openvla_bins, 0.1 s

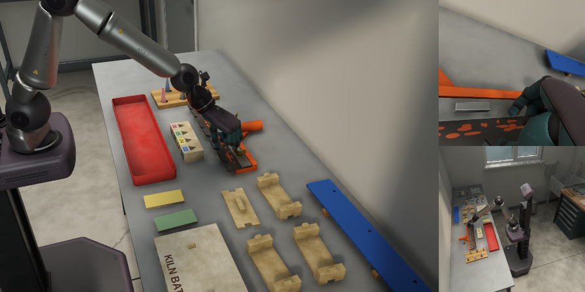R 20 -2 1213, -1 83 56, 97 14 -18, 20, tips 15 22 124, 15 71 125, 7 44 74, -10 40 66, -21 39 59. Base. Camera 1578, 1 -83 -56

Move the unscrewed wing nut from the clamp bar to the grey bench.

127 130 125 128 128 128 55 128 128 128 128 128 128 128 128 128 128 128 128 128 128 128 128 128 128
